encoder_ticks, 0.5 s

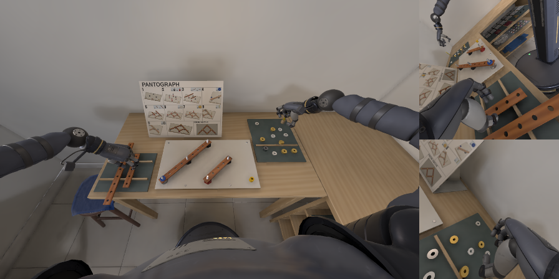R joints 83 76 -99 90 89 -37 -1, 556 -446 141, 0 0 -100, 97 25 0, 26, tips 16 18 107, 16 75 107, 6 44 74, -10 40 66, -21 39 59. L joints 81 62 -111 85 131 -58 -96, 464 311 59, 0 0 -100, 14 99 0, 31, tips 15 -24 124, 23 -70 125, 6 -70 125, -10 -40 66, -21 -39 59. Torso joints 737. Base. Head -9 53. Camera 123 -11 641, 60 -9 -80, -15 -99 0
2987,2917,925,3075,3056,1626,2040,26,16,18,107,16,75,107,6,44,74,-10,40,66,-21,39,59,2970,2750,788,3014,3538,1388,954,31,15,-24,124,23,-70,125,6,-70,125,-10,-40,66,-21,-39,59,737,0,0,2048,1951,2648

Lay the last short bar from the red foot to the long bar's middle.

2988,2917,925,3075,3056,1625,2040,26,16,18,107,16,75,107,6,43,74,-10,40,66,-21,39,59,2924,2728,798,2980,3544,1409,924,31,15,-24,124,23,-70,125,6,-70,126,-10,-40,66,-21,-39,60,737,0,0,2048,1951,2648
